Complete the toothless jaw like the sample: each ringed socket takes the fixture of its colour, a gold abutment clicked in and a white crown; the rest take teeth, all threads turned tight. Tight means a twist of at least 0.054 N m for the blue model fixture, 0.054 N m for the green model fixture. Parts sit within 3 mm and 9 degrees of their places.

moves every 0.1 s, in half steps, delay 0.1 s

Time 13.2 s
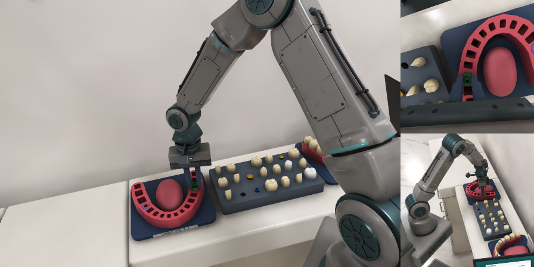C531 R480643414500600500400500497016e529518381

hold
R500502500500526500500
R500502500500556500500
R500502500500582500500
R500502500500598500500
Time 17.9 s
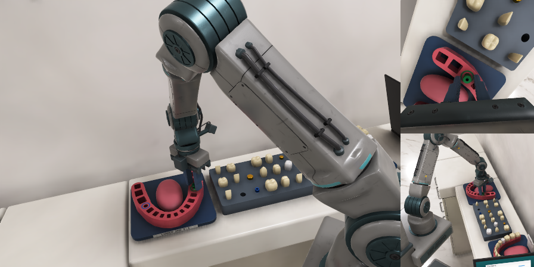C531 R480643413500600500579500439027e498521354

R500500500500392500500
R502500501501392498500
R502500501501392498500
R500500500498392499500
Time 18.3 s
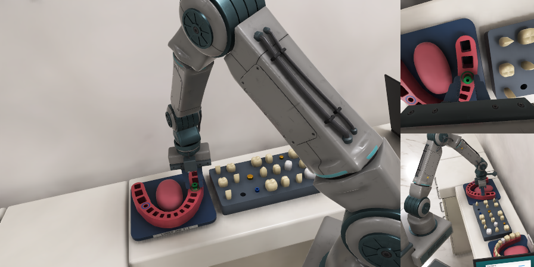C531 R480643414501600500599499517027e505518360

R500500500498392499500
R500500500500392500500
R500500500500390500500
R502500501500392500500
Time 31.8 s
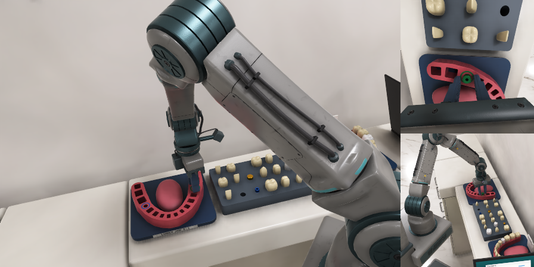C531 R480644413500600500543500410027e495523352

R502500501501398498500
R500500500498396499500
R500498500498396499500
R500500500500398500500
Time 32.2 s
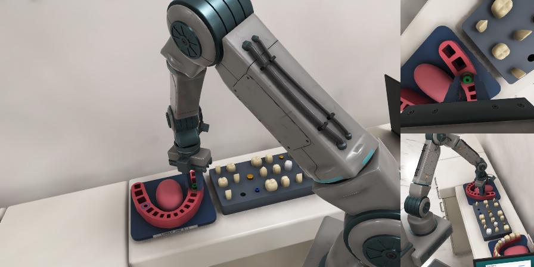C531 R480644413500600500594500466027e502520358

R500500500500398500500
R502500501501398498500
R499500502501398498500
R500500500500396500500
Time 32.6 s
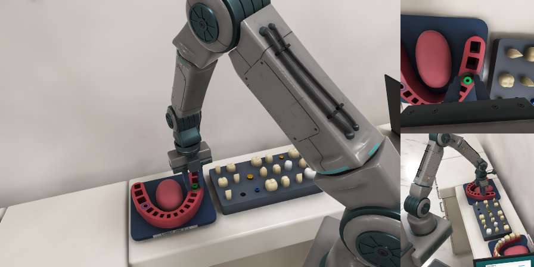C531 R480644414500600500591500542027e508518363

R500498500500396500500e523496521
R502498501500398500500
R500500500501398498500
R502502501501398498500
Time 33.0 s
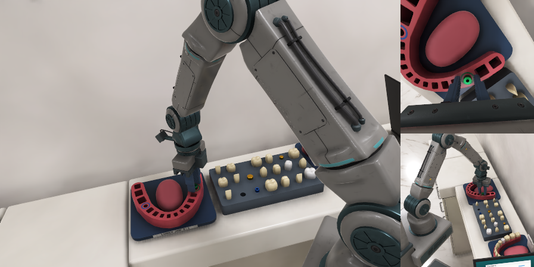C531 R480644413500600500534500594027e513517368

R500500500498398499500
R500500500498398499500
R500500500500398500500
R500500500500400500500
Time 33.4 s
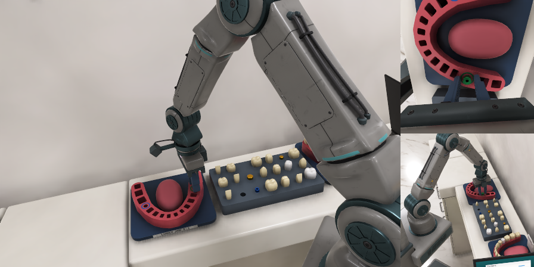C531 R480644414500600500458500591027e519517374

R500500500500416500500
R500500500500440500500
R501500498500468500500
hold
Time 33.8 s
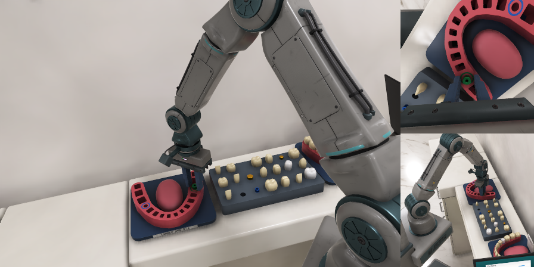C531 R480644414500600500412500548027e524518379

hold
R500500500500500500485
hold
hold
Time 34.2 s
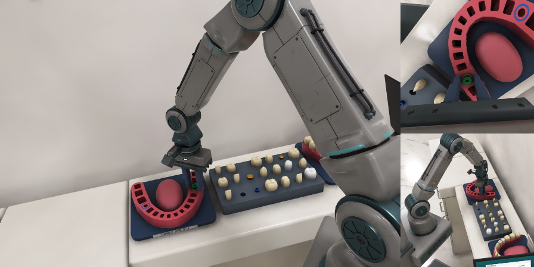C531 R480644413500600500410500544027e525518379

R500500500500502500492
hold
R500500500500518500500
R500500500500542500500
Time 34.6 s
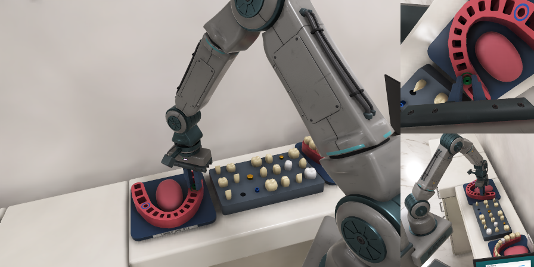C531 R480644413500600500411500545017e525518379

R500500500500570500500
R500500500500592500500
R500500500500602500500
R500500500500604500500
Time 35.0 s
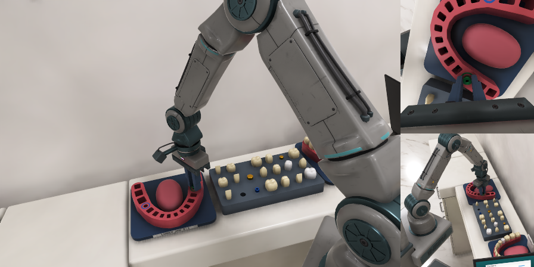C531 R480644413500600500443500582017e521517375

R500500500500604500500
R500500500502604501500
R500500500502604501500
R501500498499604502500e469502469
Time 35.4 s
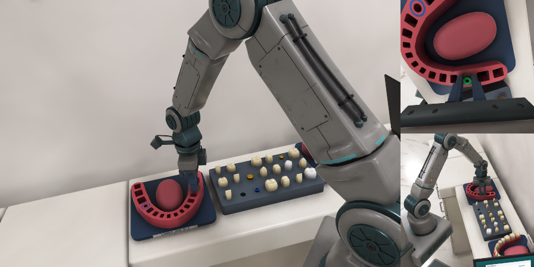C531 R480644414501600500518500598017e515517370

R501500498499604502500
R501500498500604500500
R501500498500604500500
R499500498500606500500
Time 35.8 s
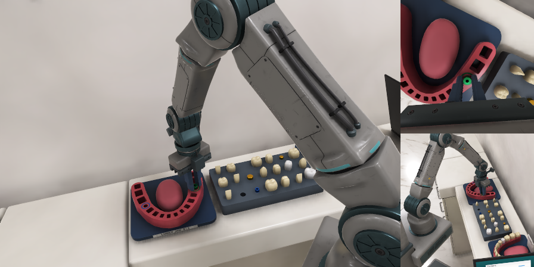C531 R480644414500600500583500556017e508518364

R499500498500606500500
R499500498499604502500
R499500498499604502500
R499500498500604500500
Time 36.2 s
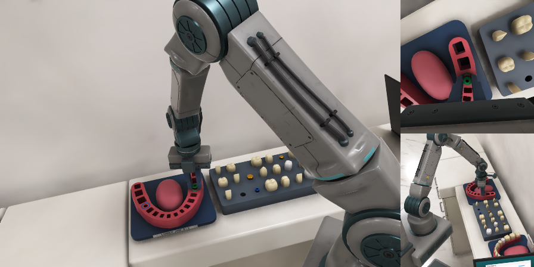C531 R480645414500600500598500479017e502520358

R499500498500604500500
R497500497499604502500
R497500497499598502500
R497500497499590502500
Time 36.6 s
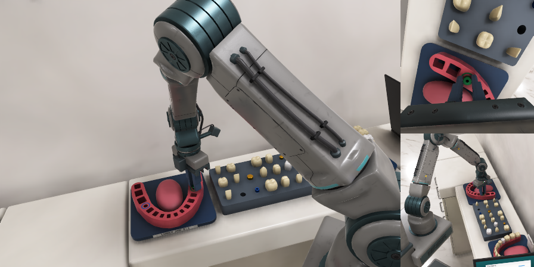C531 R480645414501600500553499415017e495523353

R498500499500580500500
R500500500500570500500
R502500499500560500500
R502500499500552500500
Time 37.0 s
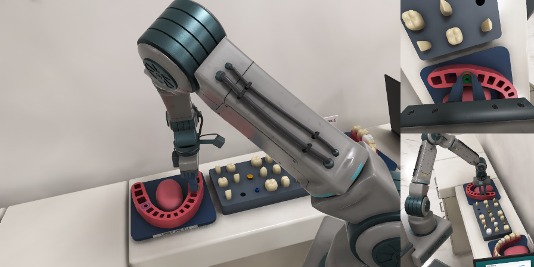C531 R479645414500600500495500400017e490526348

R501500496500536500500
R501500496500516500500
hold
hold
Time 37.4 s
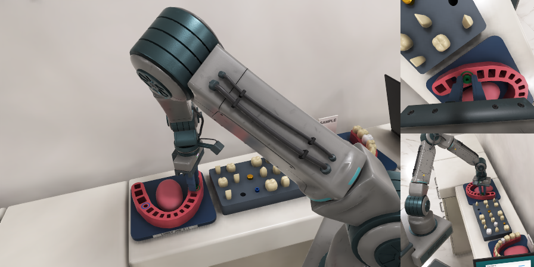C531 R480645414500600501468501405017e488528347

R500500500500500500500
hold
hold
hold
R500500500500500500510
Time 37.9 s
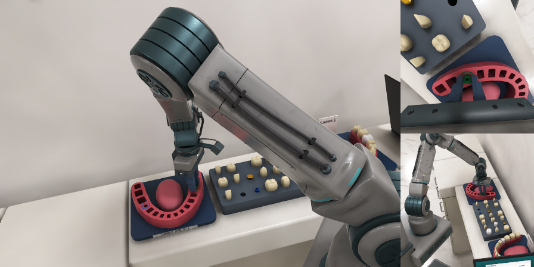C531 R480645414500600501468501405017e488528347

hold
R500498500
R502484499498500499500
R505468497498498499500
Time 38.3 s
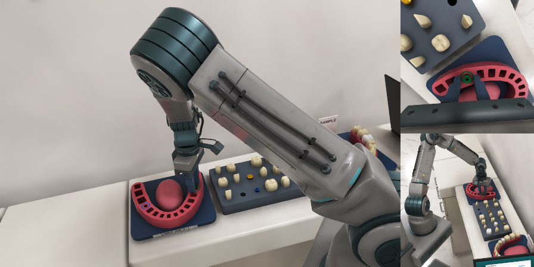C531 R480644414500600501468501405027e489528347

R513456499500492500500
R526450505500484500503
R561462512500476500500
R592480518501470498500
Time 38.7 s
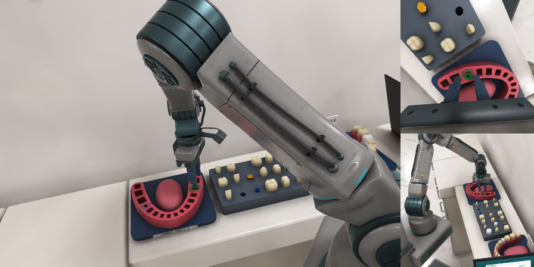C531 R482636414500600500474500403028e493522345

R608492523501468498500
R610498523498468499500
R603500519498468499500
R589500517500468500500
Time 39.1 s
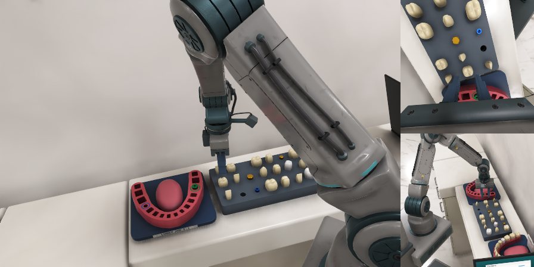C531 R504633418500600500498500400030e505515352

R567504514501472498500
R547506509501478498500
R524504504500486500500
R508500502
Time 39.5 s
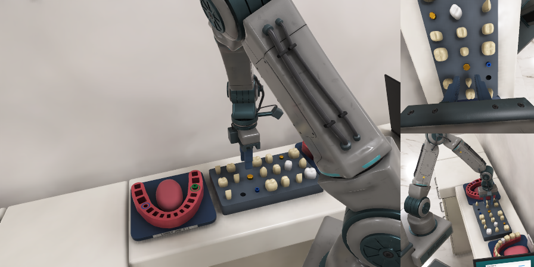C531 R520634421500600500519500402030e513512358

hold
hold
R504524501
R506546502
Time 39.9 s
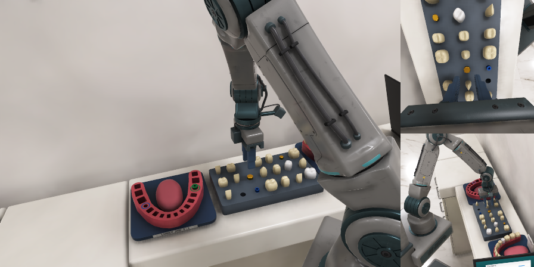C531 R521634421500600500521500402030e513512359

R504552501
R502542501
R500532500
R500522500
